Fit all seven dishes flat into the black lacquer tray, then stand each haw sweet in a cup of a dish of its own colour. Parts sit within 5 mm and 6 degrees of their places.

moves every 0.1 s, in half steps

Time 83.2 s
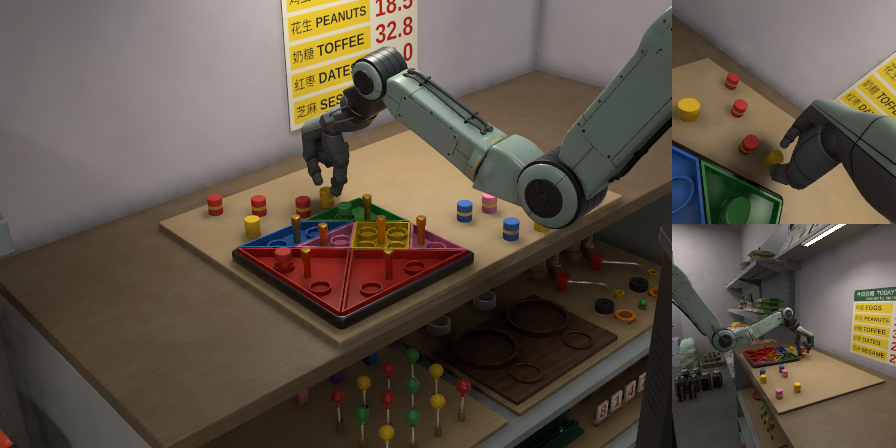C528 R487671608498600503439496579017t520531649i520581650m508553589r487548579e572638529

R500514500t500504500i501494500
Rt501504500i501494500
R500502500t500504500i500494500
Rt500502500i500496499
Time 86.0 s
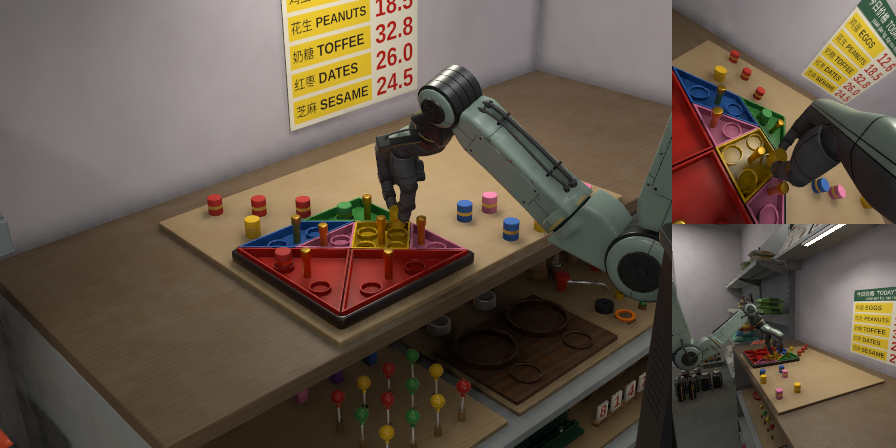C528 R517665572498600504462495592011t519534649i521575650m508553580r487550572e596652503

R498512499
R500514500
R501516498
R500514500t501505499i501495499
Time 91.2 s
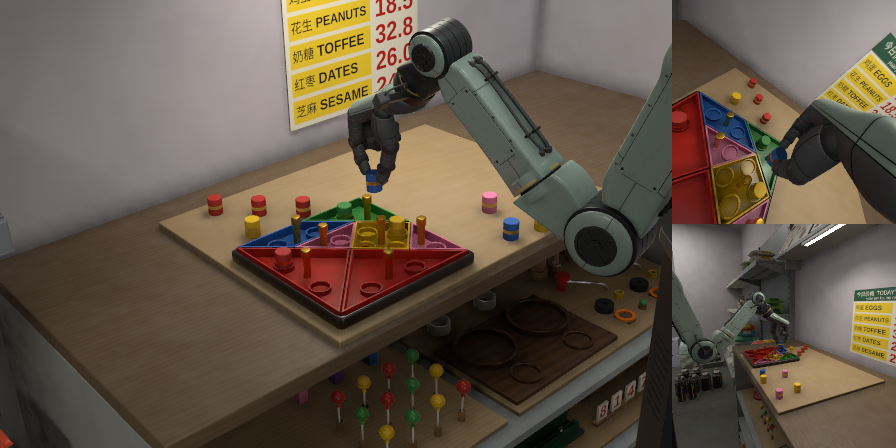C528 R505651576498600504440496580010t520537649i521579650m508553580r487550571e584648514

R399498468501492503500
R399500468501492503500
R402506467499494502500
R405516469499494502500
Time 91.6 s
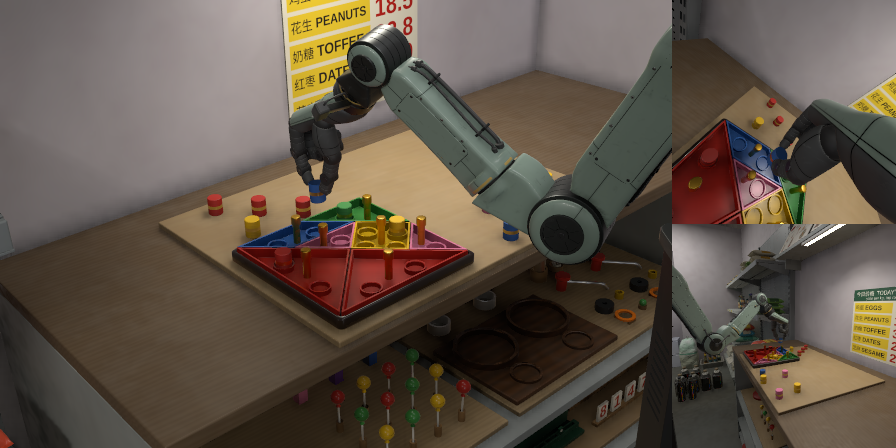C528 R485651570498600503436496577010t520537649i521579650m508553580r487550571e571643514

R418538474501494503500
R437558480501496503500
R468556488
R490542497
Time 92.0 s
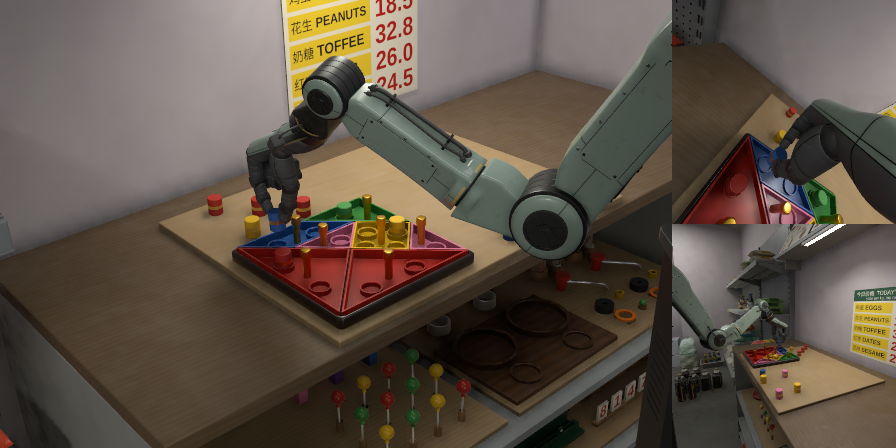C528 R468662564498600503433496574010t520537649i521579650m508553580r487550571e566641513

R500524500
hold
hold
R503504502
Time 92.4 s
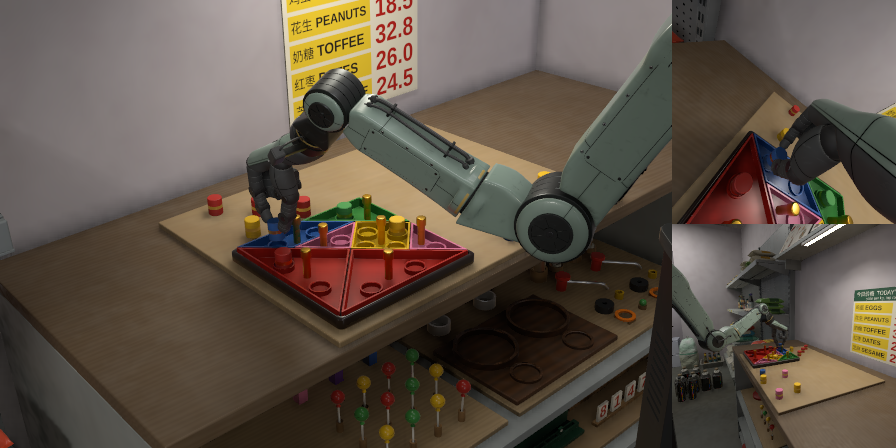C528 R468665564497600503433495574010t520537649i521579650m508553580r487550571e567641512

R503508502
R502512501
R500514500t501505499
R500516500
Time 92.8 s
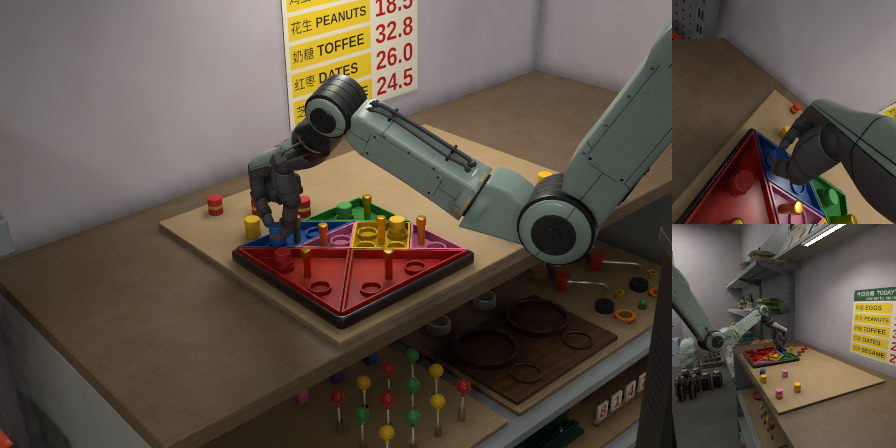C528 R469667564497600503433495574010t520537649i521579650m508553580r487550571e568642512

R500514500t501503499i500497499
R502508501t500501500i500499500
R502504501t499500500i500501500
R500502500t499499500
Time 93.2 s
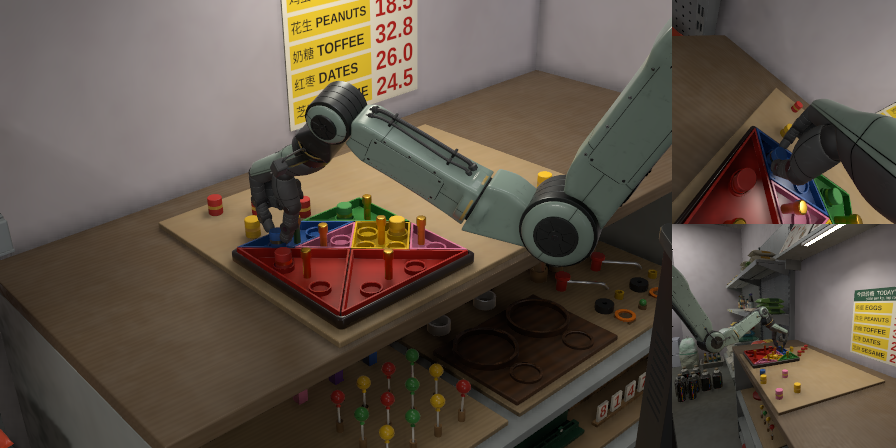C528 R469669565497600503433495574011t520537649i521579650m508553580r487550571e569642512

Rt500499500i500501500
Rt500499500i500501500
Rt500497500i499503500
Ri500502500
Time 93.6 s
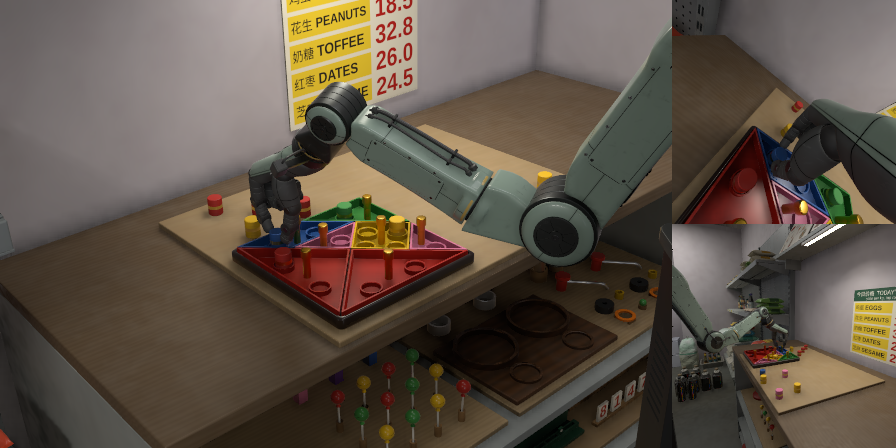C528 R469670565497600503433495574013t520536649i521581650m508553580r487550571e569642512

Rt500497500i500501500m500500501r500500501
R500496500t500497500i500499500m500500503r500499505
R500484500t500496500i499501500m500500506r500499506
R496470507m500500503r500499505
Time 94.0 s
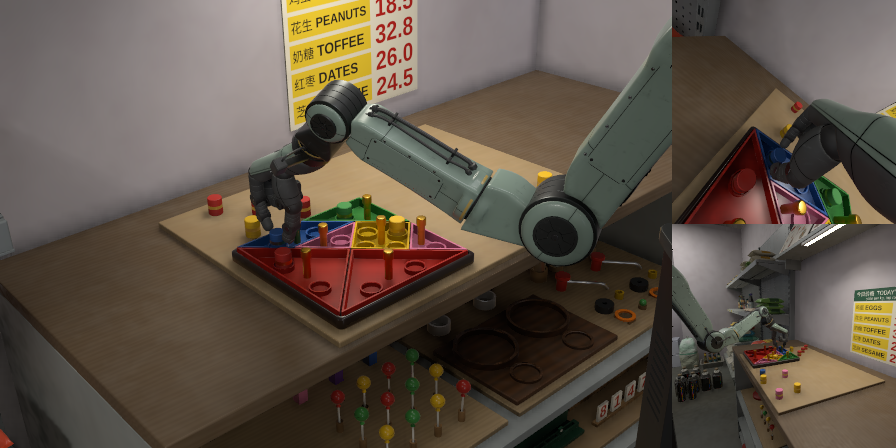C528 R469668565497600503433495574018t519531649i520582650m508553584r487549576e568642512

R478466531m500500503r500500503
R457472559t500499500i500501500m499500503r500500502
R448490574
R449508572m500500503r500500501
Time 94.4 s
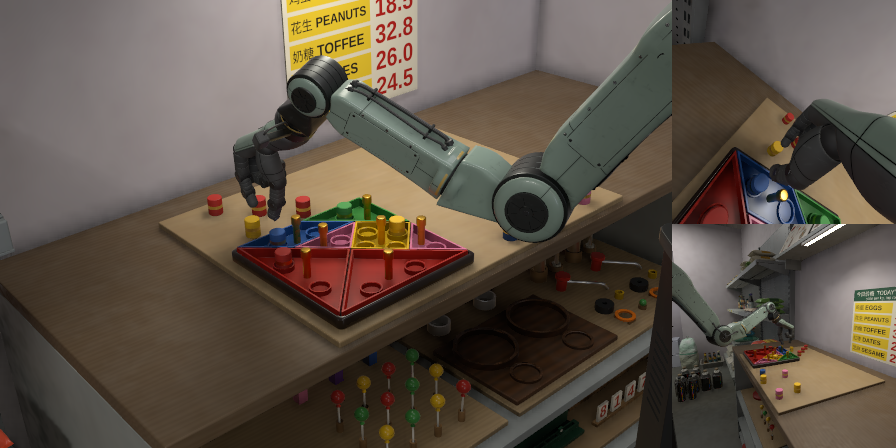C528 R462663573497600503433496574020t519529649i520584650m508553587r487549579e559635519

R467522546
R488526516
R501518503
R502506501
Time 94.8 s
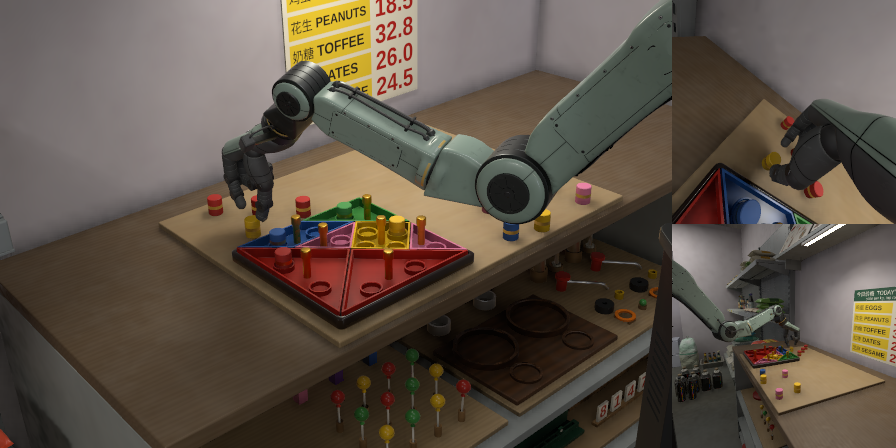C528 R456667582497600503433496574021t519529649i520584650m508553589r487549580e556632522

hold
hold
R500514500t500502500i500497500
R501524498t500505500i500494500
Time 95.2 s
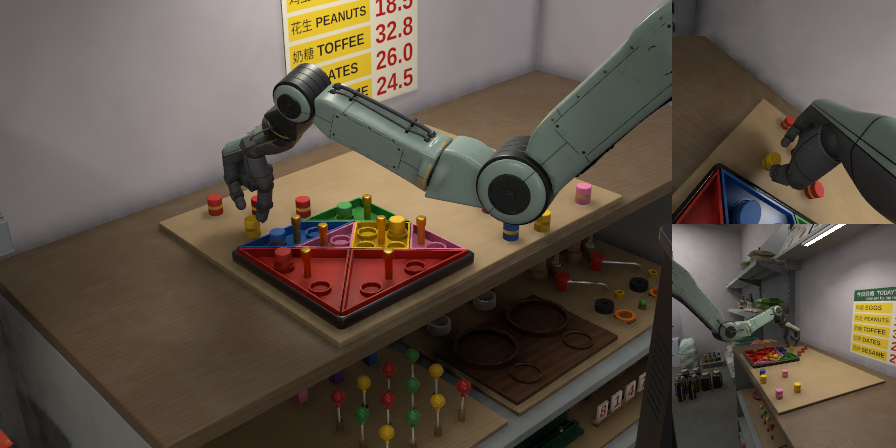C528 R456669582497600503433495574020t519529649i520584650m508553589r487549580e556632522

R501524498t500505500
R500516500t500505500i501494500
R500508500t500504500i501494500
Rt500504500i501494500
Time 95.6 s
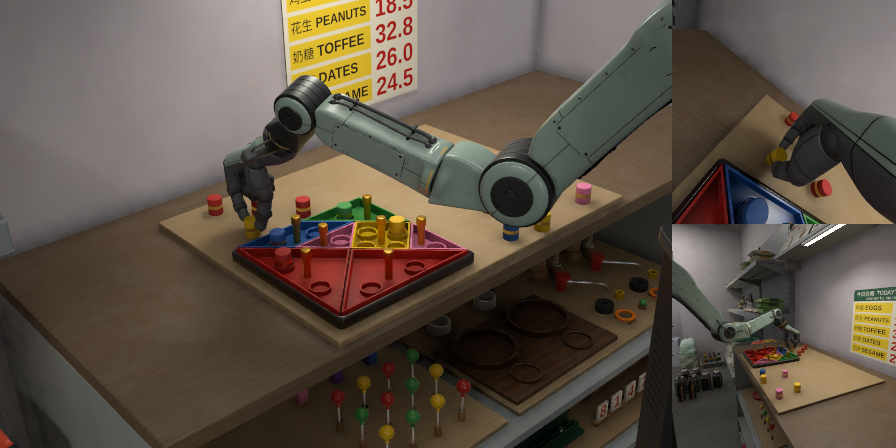C528 R456672582497600503433496574012t519534649i521578650m508553589r487549580e557633522

Rt500502499i500497499
Rt501505498i501495498m500500497r500500497
Rm500500496r500500496
Rt501507499i501494499
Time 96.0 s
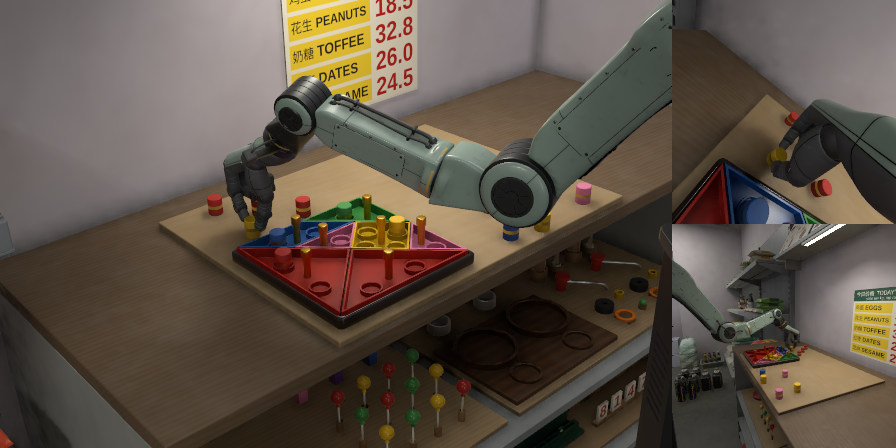C528 R456673582497600503433495574010t520535648i521576650m508553587r487549577e557633522

R500496500m500500496r500500497
R501484498m500500496r500500497
R505466499
R524446491500502500500m500500497r500501498
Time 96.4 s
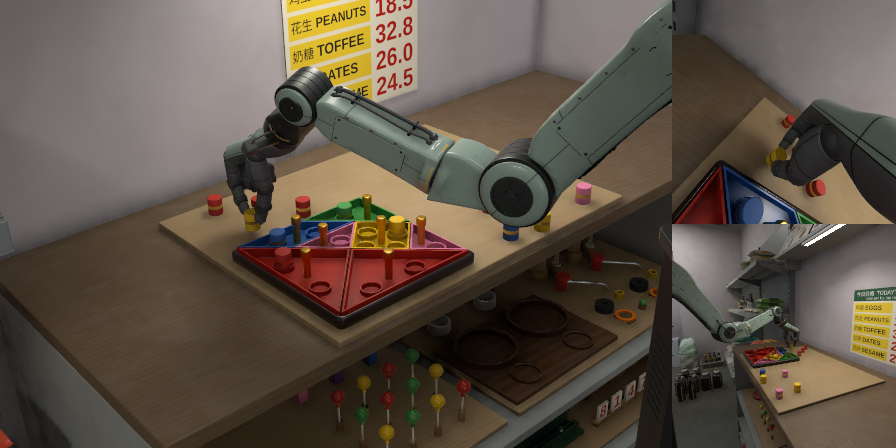C528 R457667581497600503434495575010t520536649i521576651m508553582r487549573e557633522

R546436480500506500500
R570446471501512498500
R585464464499514497500
R595482460498514499500
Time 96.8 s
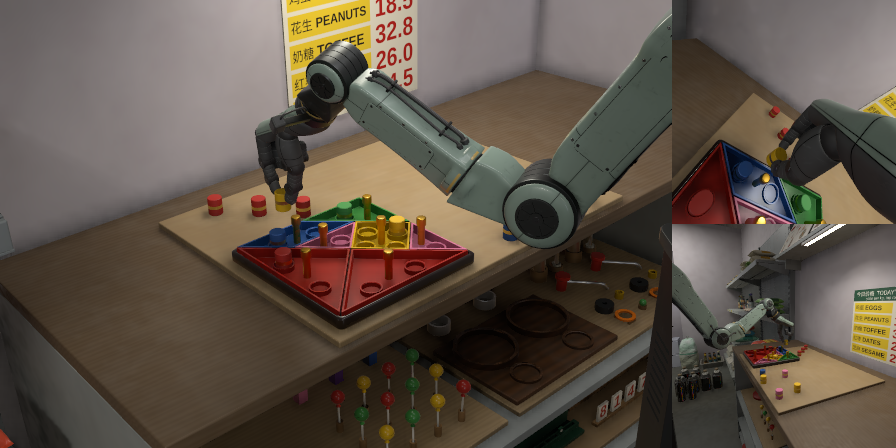C528 R473657574496600504440494580010t520536649i521576651m508553580r487550572e564639517

R597494459498514499500
R597502459499516497500
R595510460499516497500
R589522461499514497500
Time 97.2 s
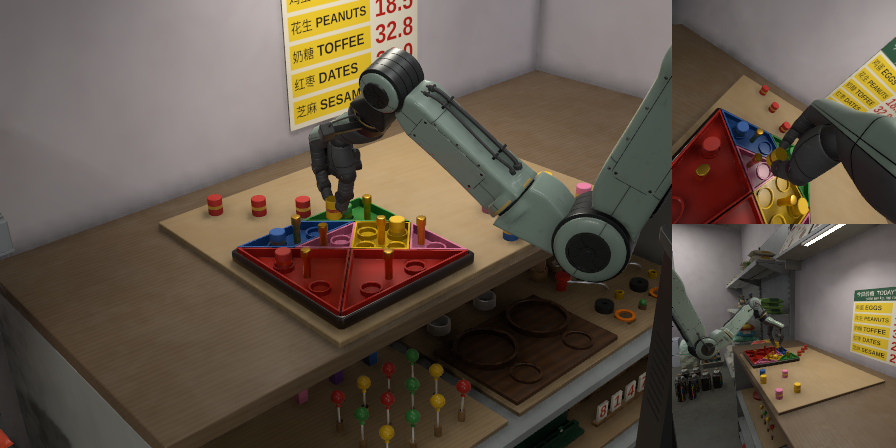C528 R494658565496600505450494586010t520536649i521576651m508553580r487550572e579647509

R580534465499512497500
R551538479499508497500
R523534492
R505520499
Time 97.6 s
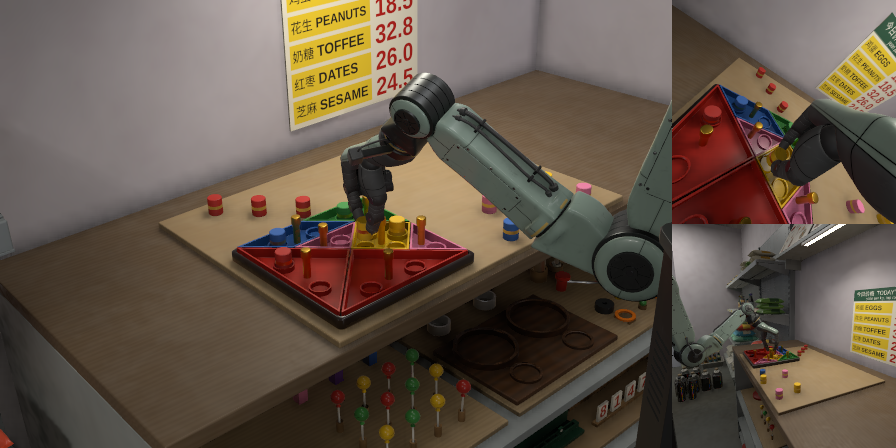C528 R504664562497600505454495589010t520536649i521576651m508553580r487550572e591651503

R500508500
hold
hold
hold
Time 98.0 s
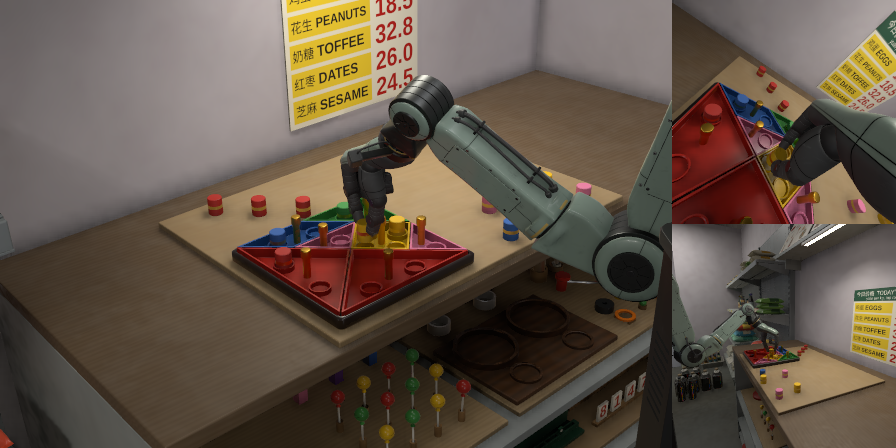C528 R504665562498600505454495589010t520536649i521576651m508553580r487550572e591651503

hold
R498504499
R499508497
R501512498
R501516498
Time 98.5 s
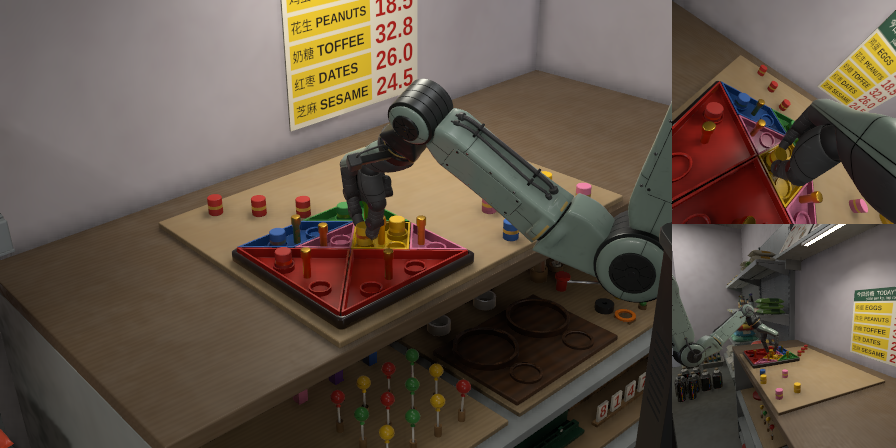C528 R504667561498600504454495589010t520536649i521576651m508553580r487550572e592651502

R500516500
R500514500t500504499i500495499r500500499
R500508500t500501500i500498500
R500504500t500499500i500501500r500500501
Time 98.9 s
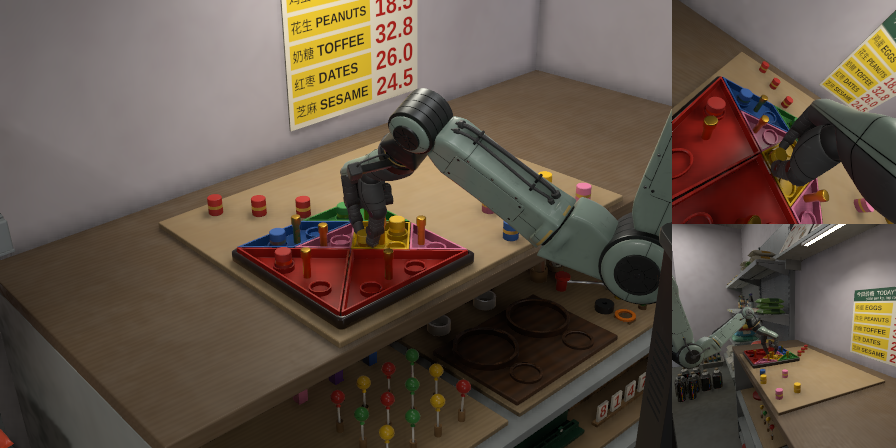C528 R504670561498600504454495589011t520535649i521577651m508553580r487550571e593652502

Rr500500501
Rt500499500i500501500
Rt500499500i500501500
Rt500496500i500503500
Rt500494500i499505499m500500503r500499502
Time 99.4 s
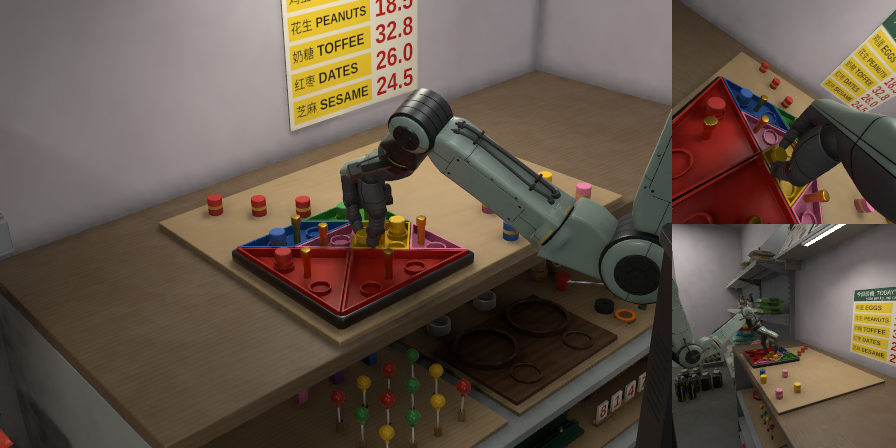C528 R504670561498600504454495589013t519534649i521579651m508553580r487550572e593652502

Rt500494500i499503499m500498504r500499504
Rt500494500m500498505r500499505
R501496498t500493500i499501500m500499504r500500504
R501482498t501491500i500502500r500500503
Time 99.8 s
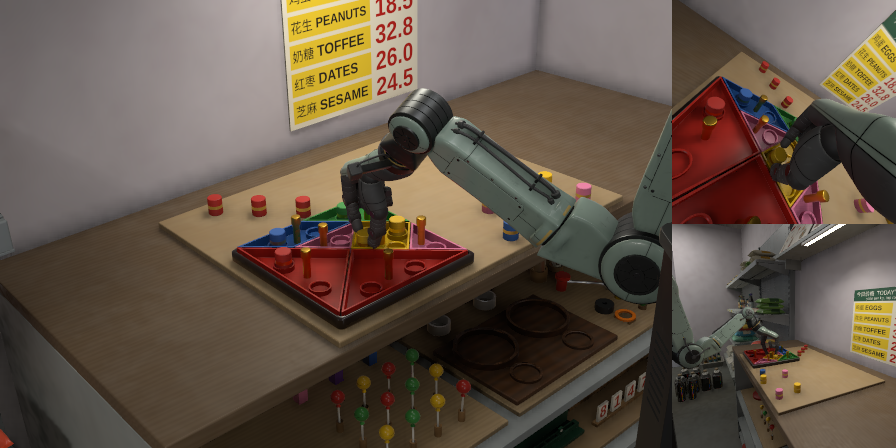C528 R504670561498600504454495589019t519529648i520582650m508551586r487548578e593652502

R509468505t500496500m500500503
R533464523500494500500t500502500m499501502
R558468540500490500500m499501502r500500501
R577476551500486500500
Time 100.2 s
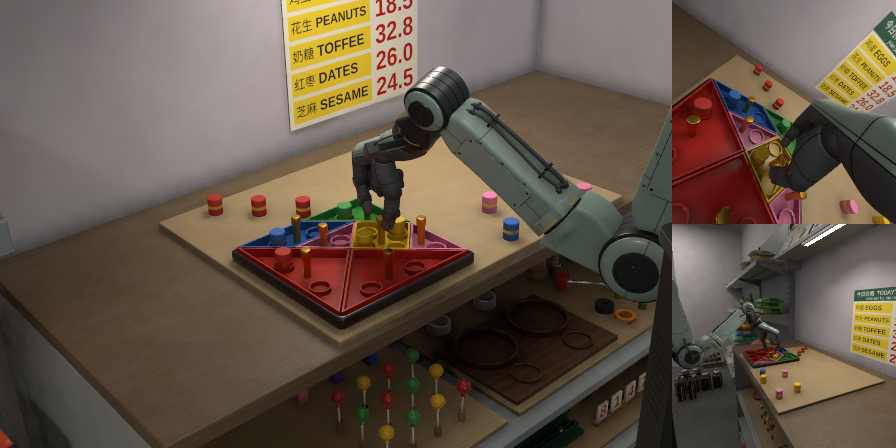C528 R510663566498600504451495587022t520527648i520584650m508552588r487548579e595652503

R586486556500484500500m500501501
R586494559500484500500
R585498558500486500500
R585500558501486498500
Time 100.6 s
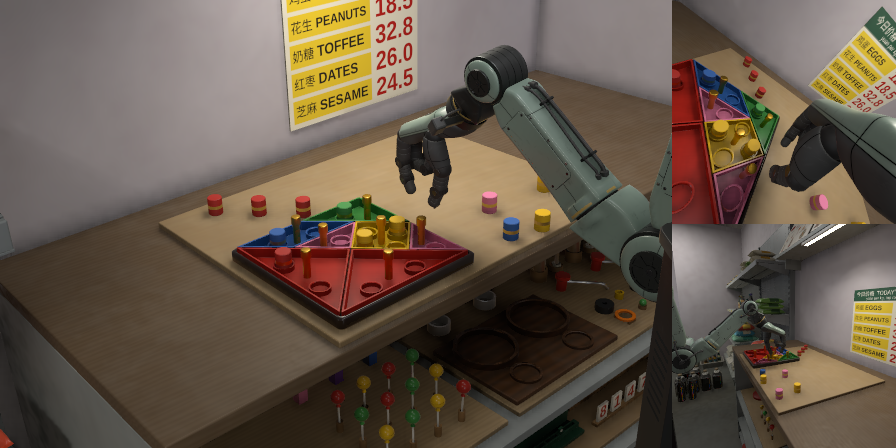C528 R529661578497600504440495580022t520528648i520584650m508552589r487548580e603653503

R585502558501484498500
R586504559501484498500
R585508558500486500500
R579514552500486500500
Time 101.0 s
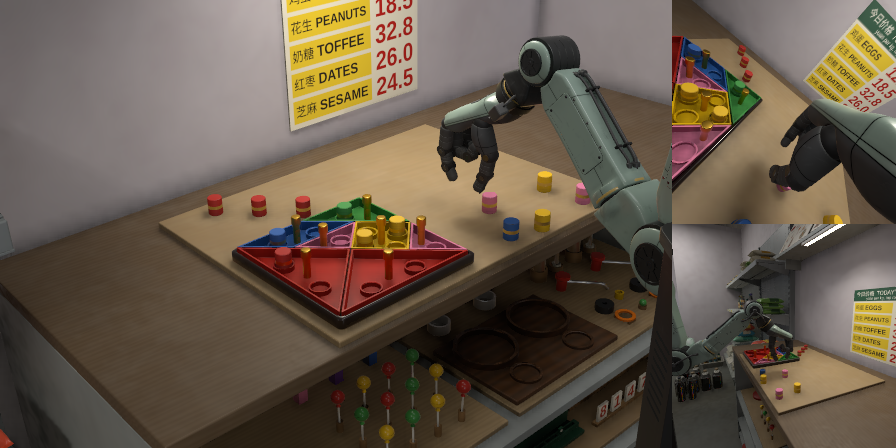C528 R546661590496600504432495573022t520528648i520584650m508552589r487548580e606653506

R565522544499488497500
R536526525
R513526510501498498500
R502516501
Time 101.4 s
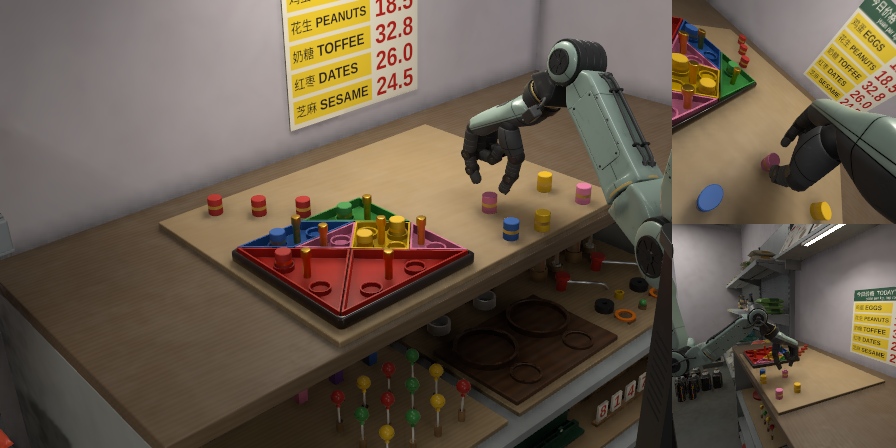C528 R558666597496600503427496568022t520528648i520584650m508552589r487548580e608653507

hold
hold
hold
R501512498t500501500i500498500
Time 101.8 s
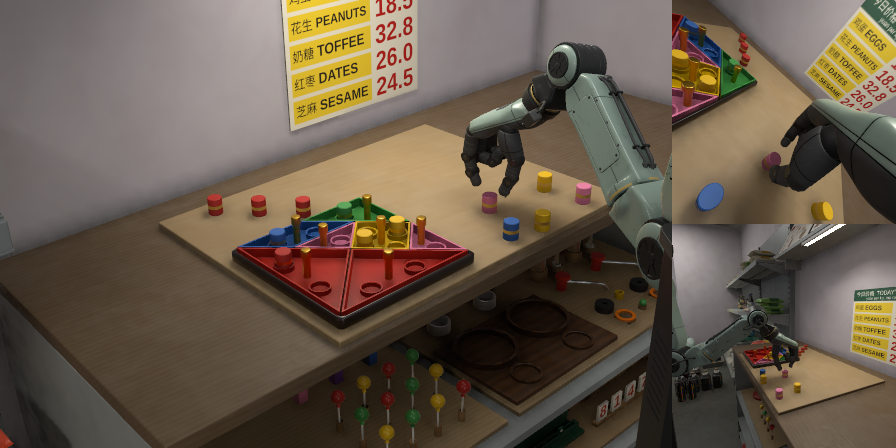C528 R558668597497600503427495568022t520528648i520584650m508552589r487548580e608653507

R501524498t500504500i500495500
R501522498
R500516500t500503500i500495500
Rt500503500i500495500
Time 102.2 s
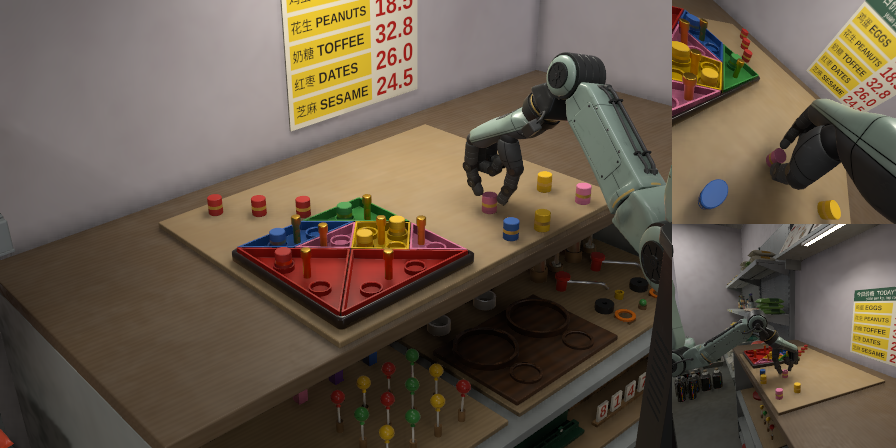C528 R558672597497600503427496568016t520532648i520580650m508552589r487548580e609653504

R500502500i501495500
Rt500503500i501495500
Rt500503500i501495500
Rt500501500i500497499
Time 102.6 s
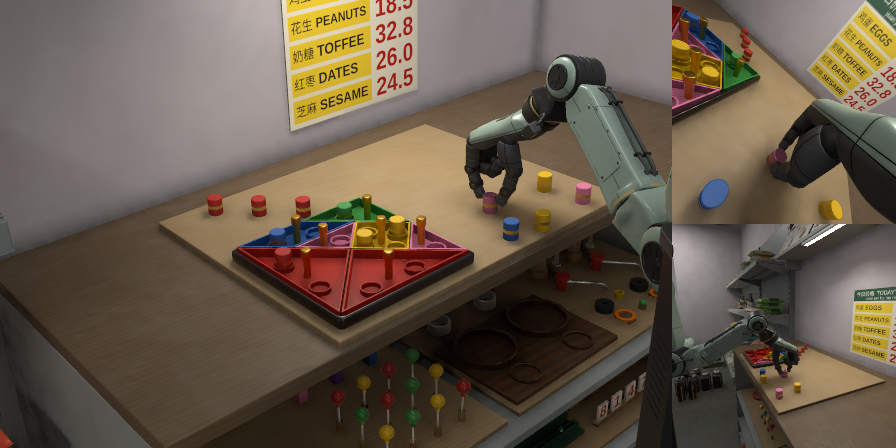C528 R558672597497600503427495568012t520533649i521575651m508552589r487548580e609653504

Rt500504499i500495498m500500497r500500497
R500498500m500500496r500500496
R499484497t500506499i500495499m500500496
R493466492500496500500m500500496r500500496
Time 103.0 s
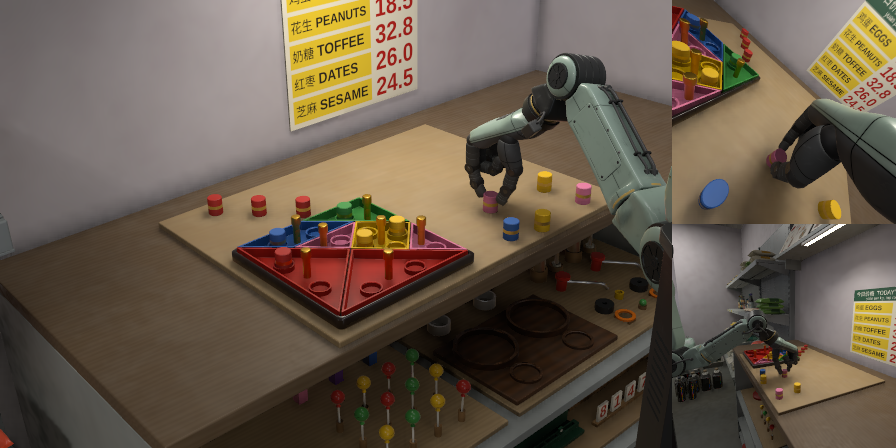C528 R558672597497600503427496568011t519533648i521574650m508553586r487548577e609653505

R477454468500488500500i501495499m500500496
R459450442500478500500t501506499m500500496r500501497
R447462424500470500500
R440480415498466499500
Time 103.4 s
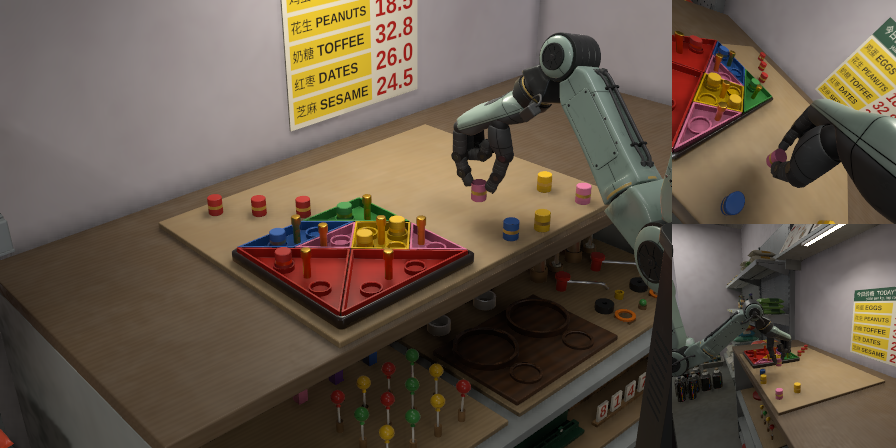C528 R550661586496600504417495556011t519534649i521574650m508553581r487549573e607653505

R438494411497464501500t501505499r500501499
R436500410497464501500
R439504412497466501500
R444510420499470502500
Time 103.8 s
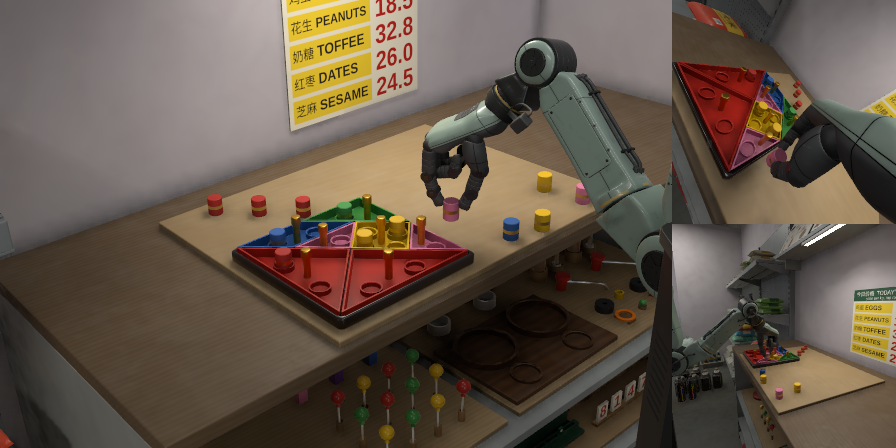C528 R536661566496600502405496532011t520534649i521574650m508553581r487550572e607653501

R462520446499478502500
R483526474499488502500
R495518493
R498506499
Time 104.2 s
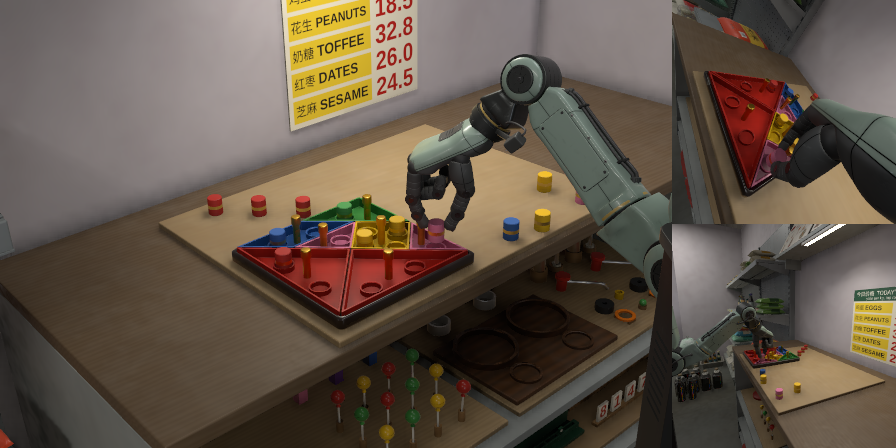C528 R531665559496600502403496522011t520534649i521574650m508553581r487550572e609654498

hold
hold
R501504498
R501508498
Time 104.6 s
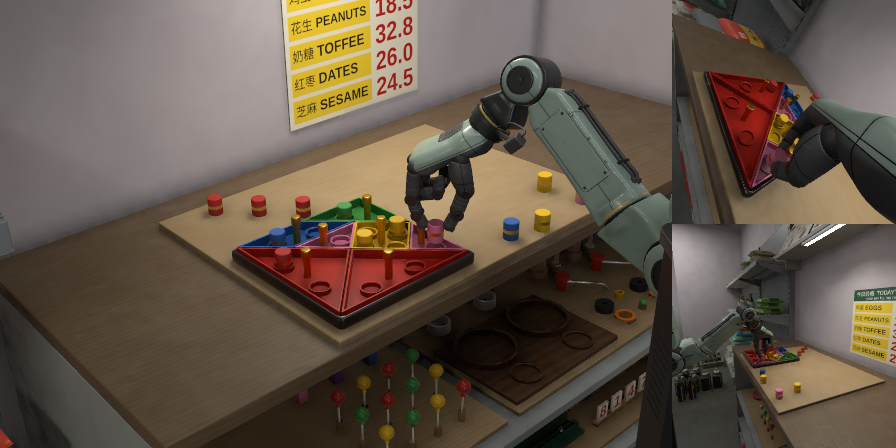C528 R531665559495600502403495522011t520534649i521574650m508553581r487550572e609654498

R501514498
R500516500
R500516500
R500514500t500504499i500496499
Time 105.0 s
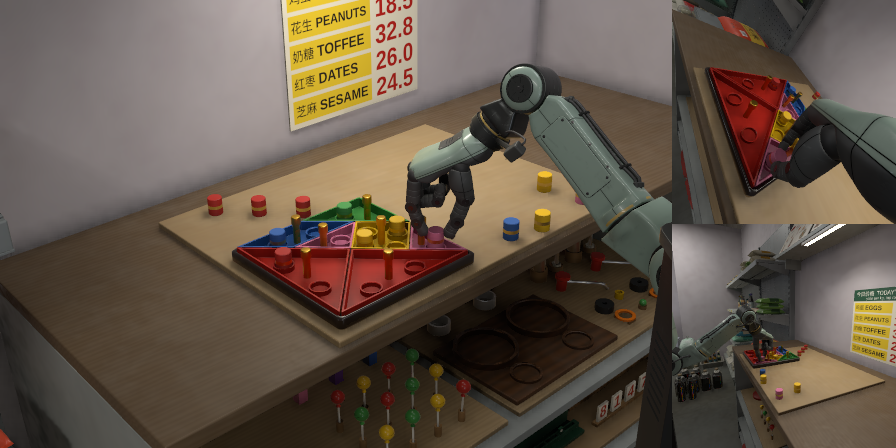C528 R531668559495600502403495522011t520534649i521574650m508553581r487550572e610654496

R500510500t500501500i500499500
Rt500499500i500501500
hold
Rt500499500i500501500
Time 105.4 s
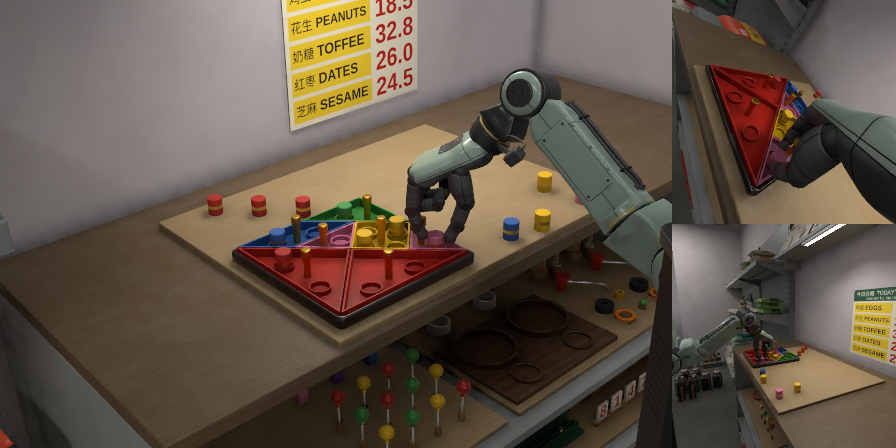C528 R531670559495600501403495522013t519532649i521575650m508553581r487550572e610654496

Rt500499500i500501500
Rt500497500i499503500
Rt500496500i499504500
Rt500498500i499505500m500500503r500499503
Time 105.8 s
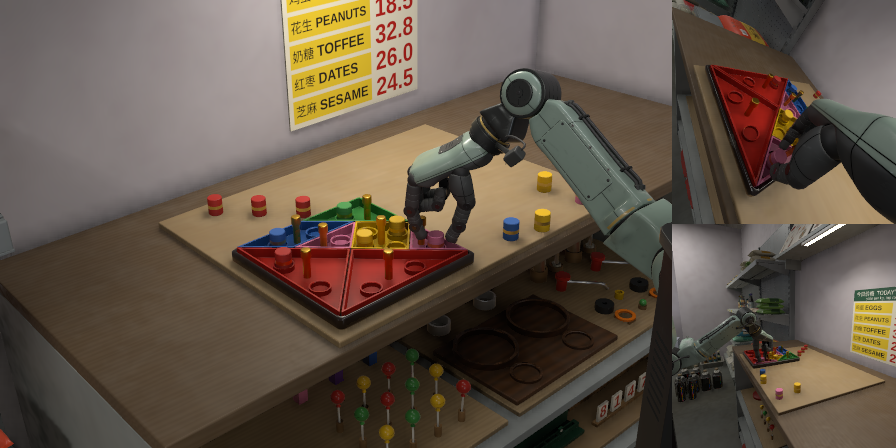C528 R531670559495600501403495522017t519530649i521578650m508553581r487550572e610654496

Rt500501500m500498504r500499505
R500498500m500498505r500499506
R500484500t500499500i499503500m500499504r500499504
R502468501r500499503
